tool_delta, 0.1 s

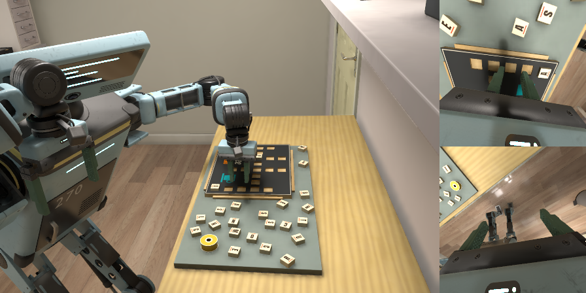R -306 370 618, 0 100 0, -47 0 -88, 110. L 16 630 1063, 0 100 -1, -97 0 24, 36. Base. Camera 1505, -3 44 90, 100 7 0

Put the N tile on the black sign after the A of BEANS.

R500500500 L561494500500501502500 B500500500
